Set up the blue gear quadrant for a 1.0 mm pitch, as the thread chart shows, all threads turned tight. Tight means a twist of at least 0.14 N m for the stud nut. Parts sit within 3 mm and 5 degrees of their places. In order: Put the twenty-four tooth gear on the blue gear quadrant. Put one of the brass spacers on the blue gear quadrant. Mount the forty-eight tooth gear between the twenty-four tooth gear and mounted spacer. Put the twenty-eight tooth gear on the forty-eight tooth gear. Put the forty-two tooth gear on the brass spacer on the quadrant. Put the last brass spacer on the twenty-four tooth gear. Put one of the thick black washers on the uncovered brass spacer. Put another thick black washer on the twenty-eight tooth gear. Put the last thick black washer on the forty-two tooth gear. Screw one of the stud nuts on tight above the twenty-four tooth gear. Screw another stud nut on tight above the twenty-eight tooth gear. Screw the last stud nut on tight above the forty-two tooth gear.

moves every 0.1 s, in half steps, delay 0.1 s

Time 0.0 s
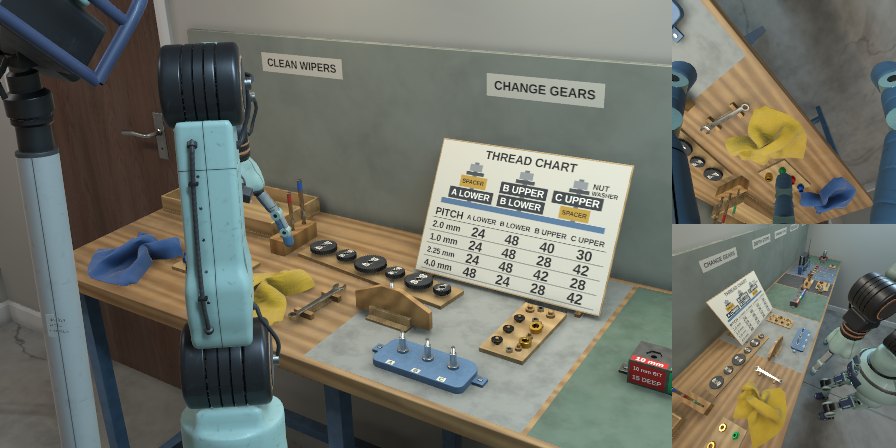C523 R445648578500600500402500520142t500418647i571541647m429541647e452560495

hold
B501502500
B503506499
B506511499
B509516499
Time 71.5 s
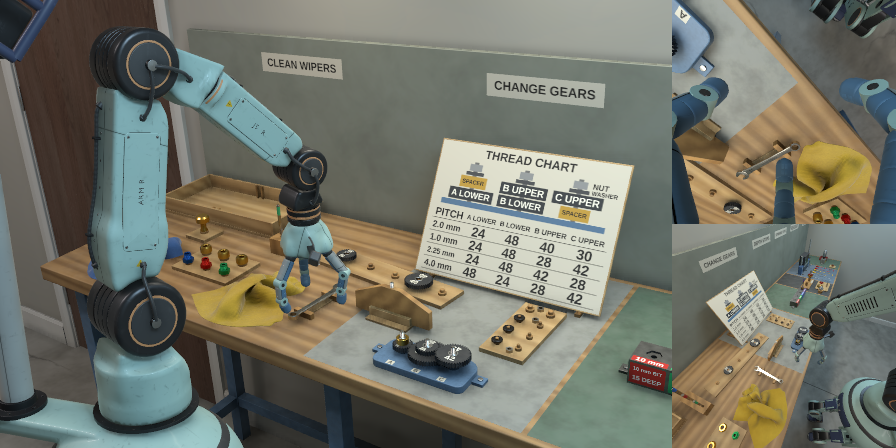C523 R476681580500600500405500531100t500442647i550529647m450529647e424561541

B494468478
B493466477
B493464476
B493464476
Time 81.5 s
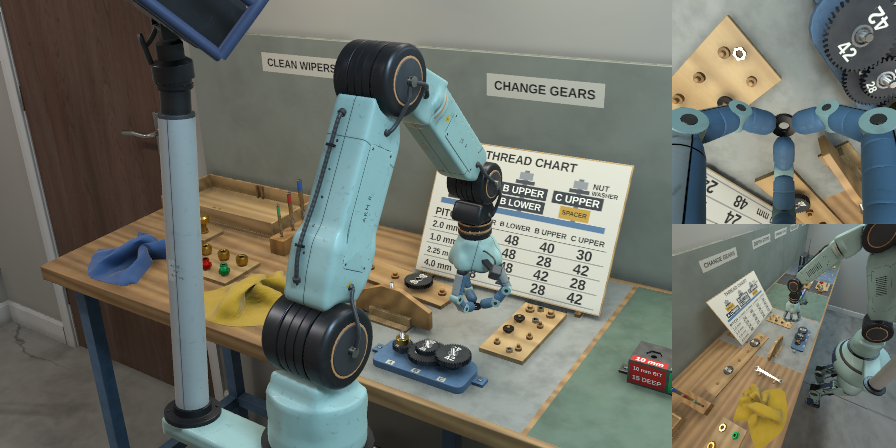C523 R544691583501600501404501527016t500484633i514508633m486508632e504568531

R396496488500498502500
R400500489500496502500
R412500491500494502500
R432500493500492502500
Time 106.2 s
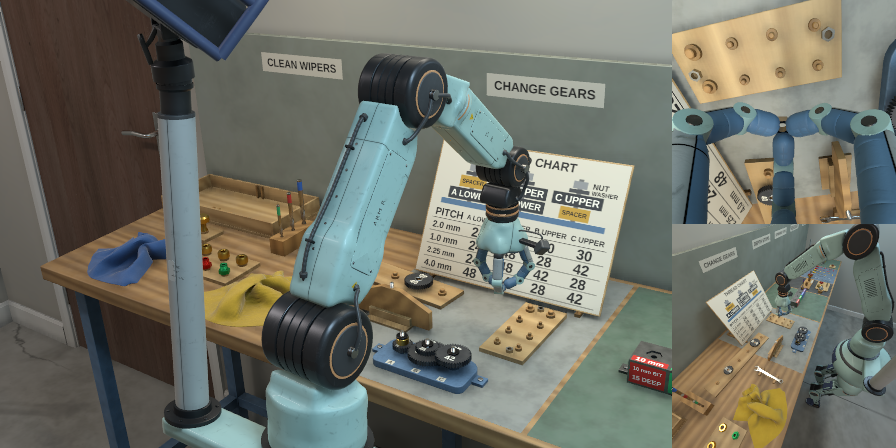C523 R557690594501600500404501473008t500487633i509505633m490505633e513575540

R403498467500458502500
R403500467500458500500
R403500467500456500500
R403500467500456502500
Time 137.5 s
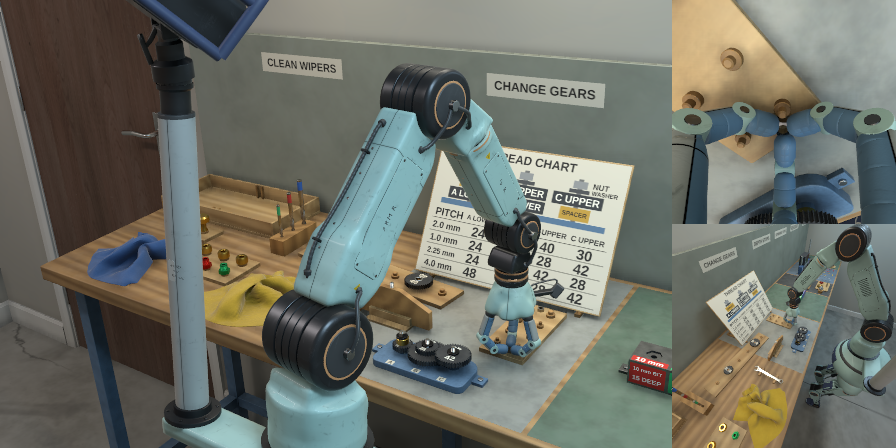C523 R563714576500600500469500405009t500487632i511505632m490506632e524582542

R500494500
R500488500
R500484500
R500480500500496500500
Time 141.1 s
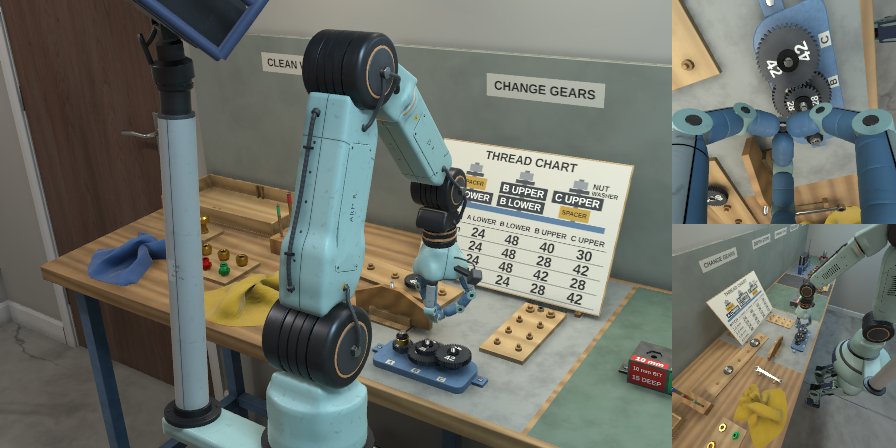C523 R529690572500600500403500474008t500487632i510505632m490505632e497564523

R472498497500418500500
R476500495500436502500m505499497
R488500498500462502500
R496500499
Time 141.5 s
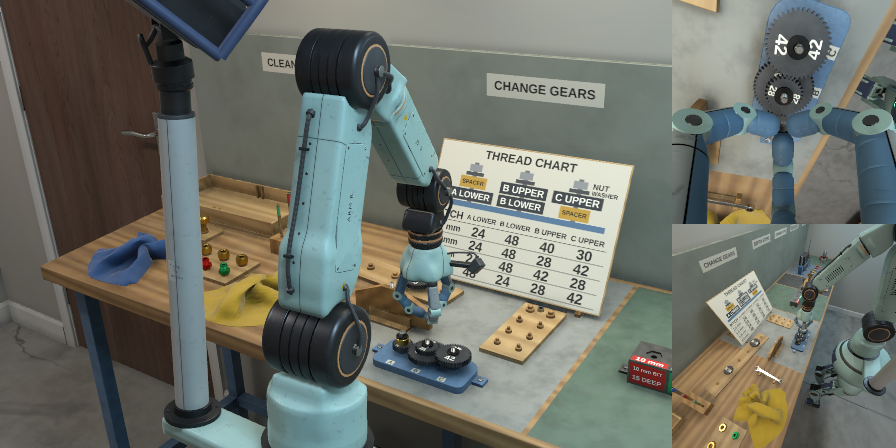C523 R524690572500600500427500432008t500487632i510505632m490505632e495563521

hold
hold
R500510500500500500500
R500524500500498500500
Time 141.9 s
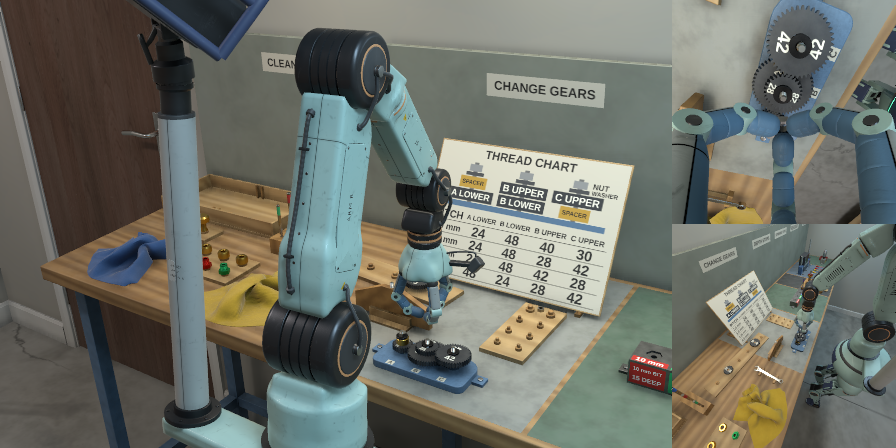C523 R524691572500600500427500431008t500487632i510505632m490505632e495563522

R500538500500496500500
R500546500500494500500
R500538500
R500524500
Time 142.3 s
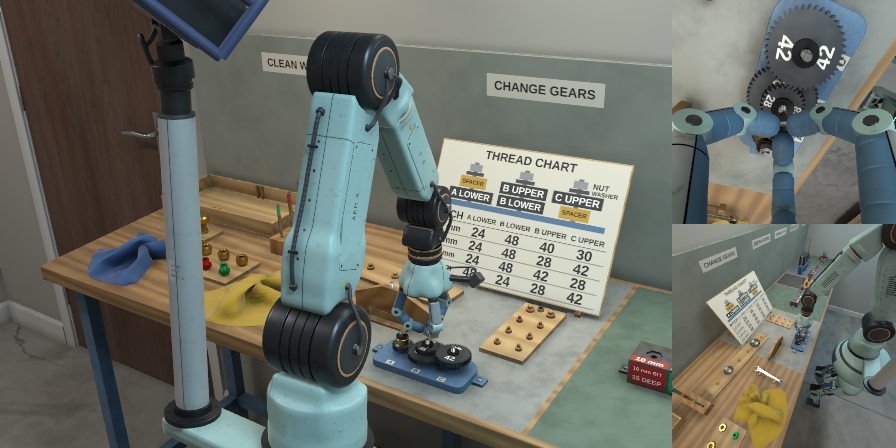C523 R524700572499600500429499429008t500487632i510505632m490505632e499566528

R500516500
R500512500
hold
R500502500
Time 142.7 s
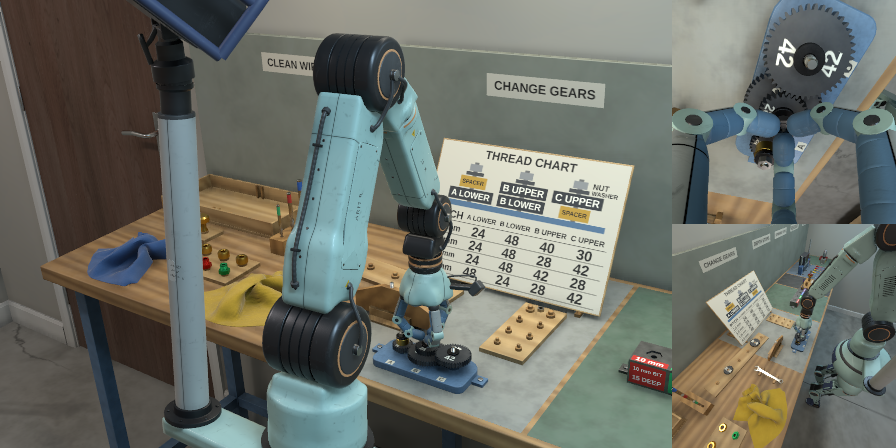C523 R524702572500600500429500429008t500487632i510506632m490505632e500567530

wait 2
R500502500500544498500i495496496m505499497
R500502502500590498500
R500502502500608500500
R502502502500612500500
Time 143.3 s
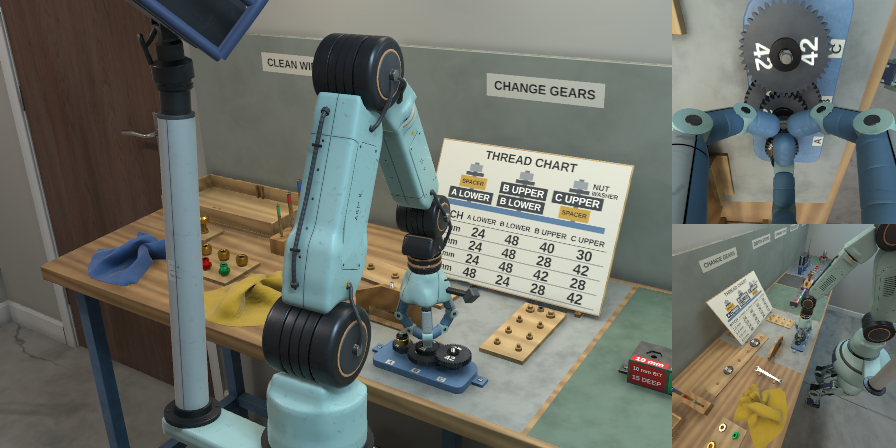C523 R524702572500600500403500475008t500487632i511506632m490506632e500567530

R502502502500610500500
R502502502500610500500
R502502502500612500500
R502502502500610500500
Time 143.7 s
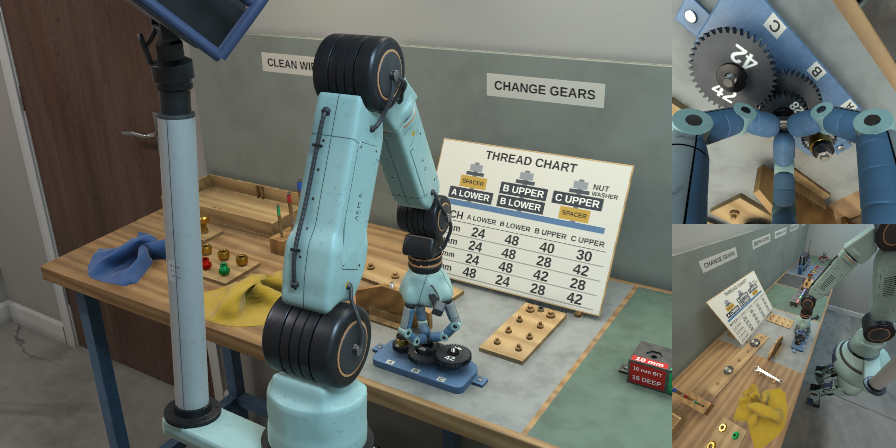C523 R525702572500600500416500554008t500487632i511506632m491506632e500567530

R502502500500610500500
R502502500500608500500
R502502500500610500500
R502502500500612500500
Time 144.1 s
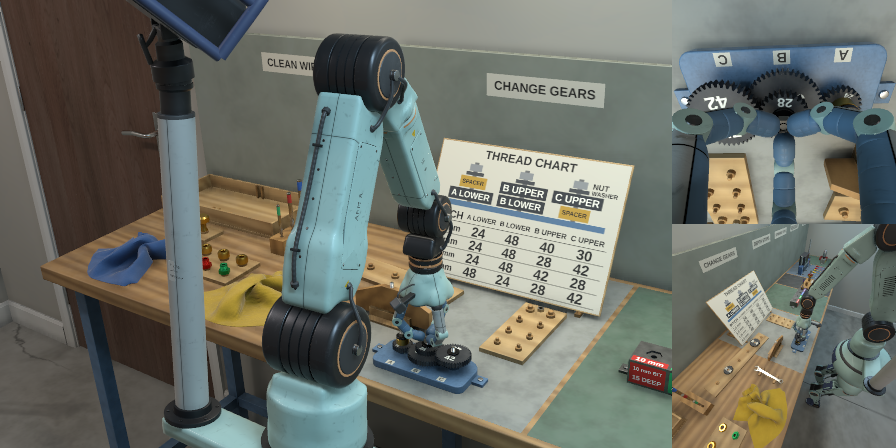C523 R525702572500600500481500598008t500487632i511506632m491506632e500567530

R502502500500612500500
R502502500500610500500
R502502500500608500500
R502502498500610500500
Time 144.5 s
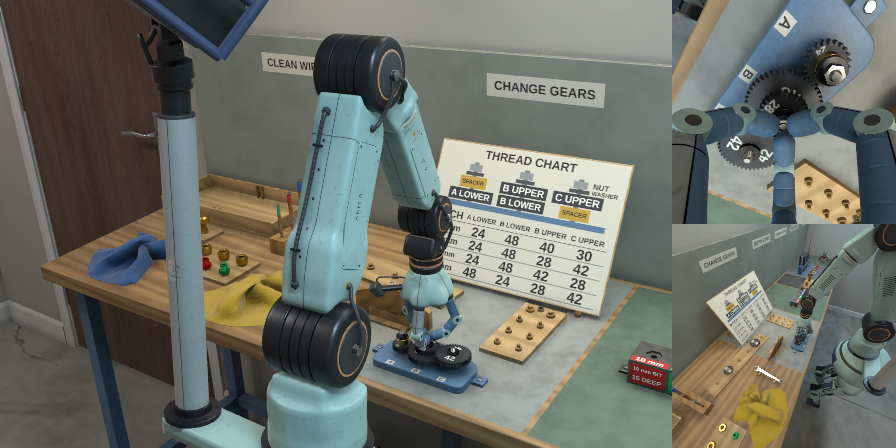C523 R525702572500600500560500580008t500487632i511505632m491506632e501567530

R502502498500610500500
R502502498500610500500
R502502498500610500500
R500502498500610500500
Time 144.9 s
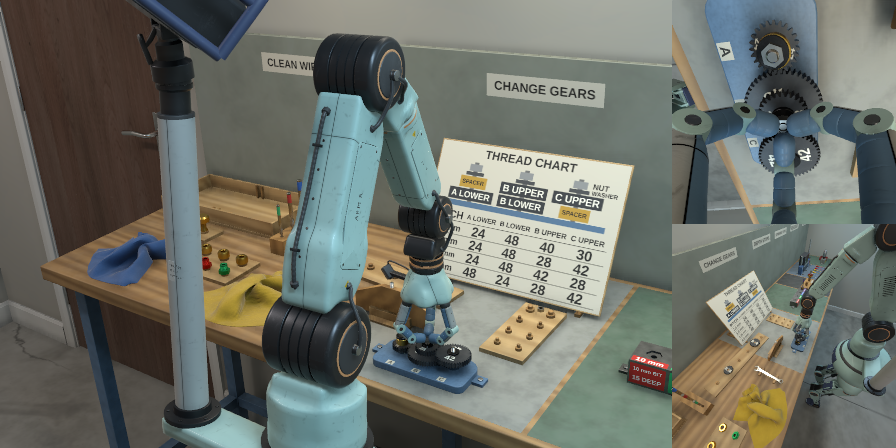C523 R525702572500600501599500511008t500487632i511505632m491506632e501567530

R500502500498610500500
R500502500498610500500
R500502500500610500500
R500502500500610498500
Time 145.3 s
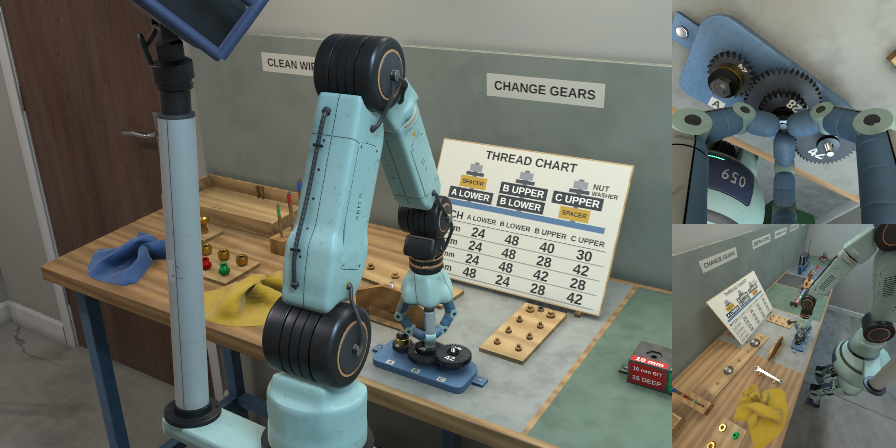C523 R525702571500600500575500434008t500487632i511505632m491506632e501567530

R500502500500610498500
R500502500500610500500
R500502500500610500500
R500502500500602500500t500502499i496497497m504499498
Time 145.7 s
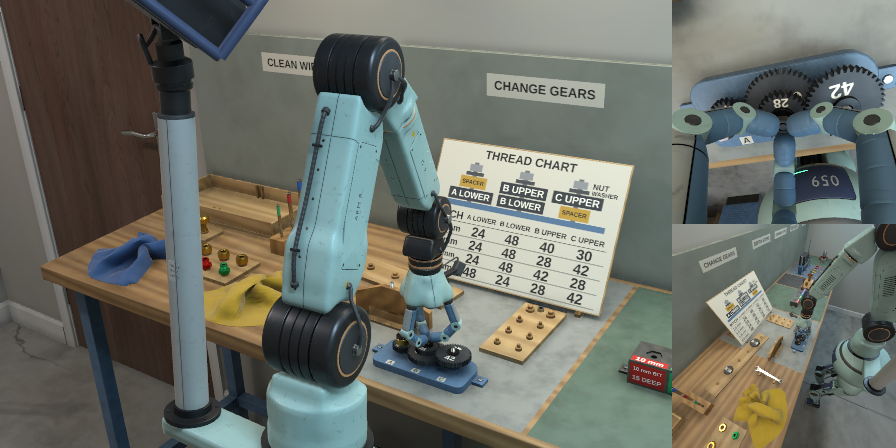C523 R525702571500600500504500400008t500487632i511505632m491506632e500567530

R500502500500566500500t500501500i499499499m501499499
Rt500499500i501501500m499501500
Rt500496500i503502500m497502500
R500502500500494500500m497502500
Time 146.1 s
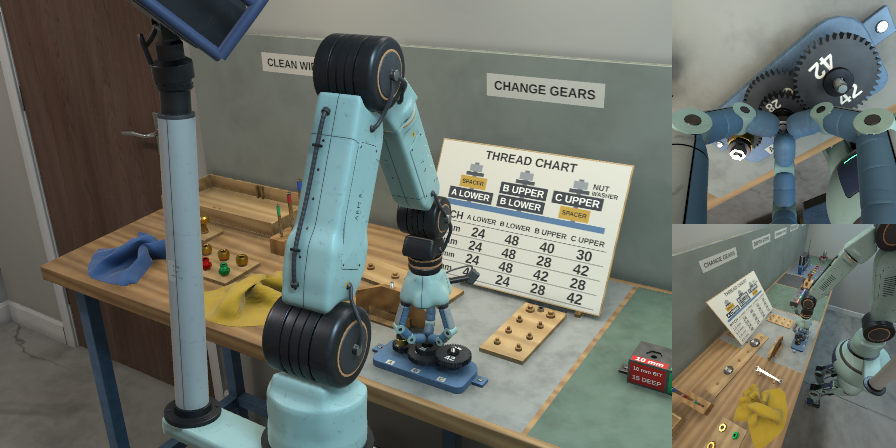C523 R524703571500600500475500403010t500486632i511506631m490506631e500567530

R500500500500458500500i503502500m496502500
R502500500500416500500i502502501m497501501
R502500500500396500500t500500501
R502500500500394500500i501501501m498501501
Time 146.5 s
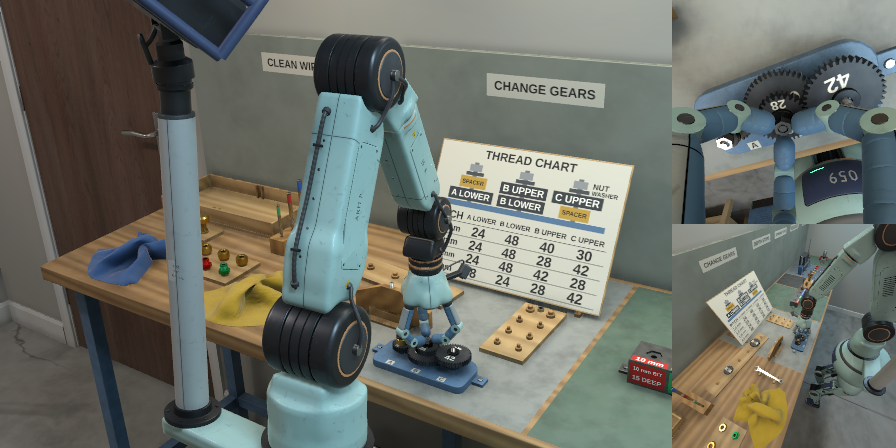C523 R525703572500600500527500404017t500483632i514508632m486508632e501567530

R500500500500394500500t500500501
R500500500500394500500
R500500500500394500500
R502500500500394500500
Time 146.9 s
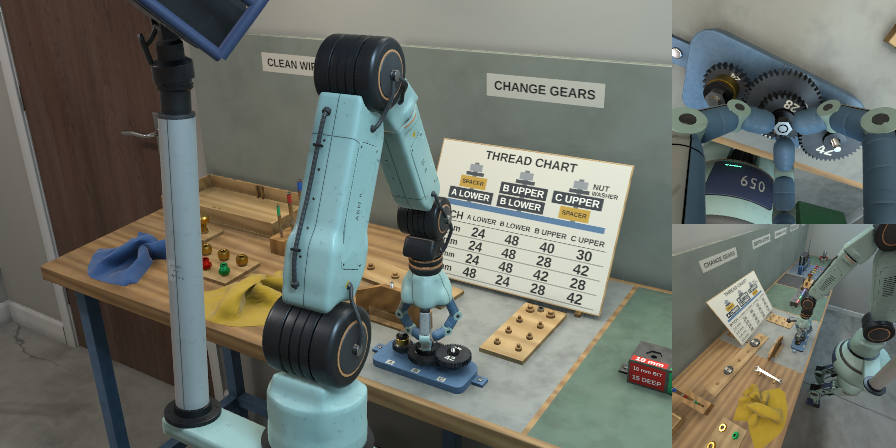C523 R525703572500600500588500453018t500483633i515508632m485509633e501567530

R502500500500394502500
R500500500500396502500
R500500500500392500500
R500500502500392500500
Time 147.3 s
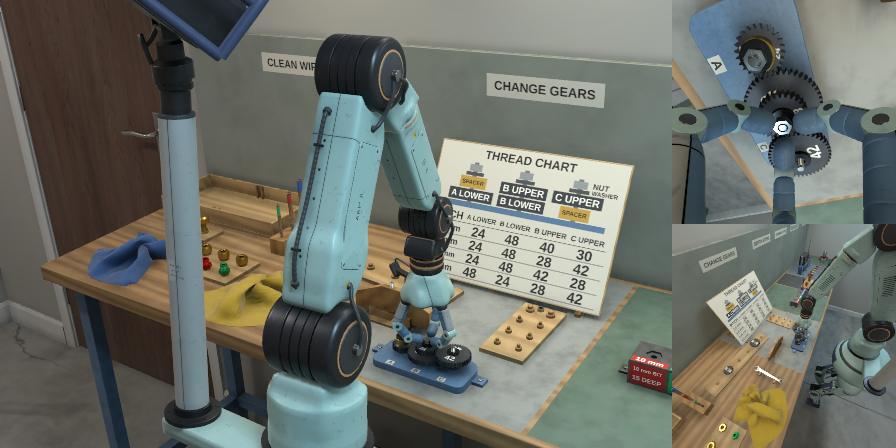C523 R525703572500600500595500531018t500483633i515508632m485509633e501567531

R500500502500394500500
R500500500500394500500
R500500500500392500500
R500502500500392500500
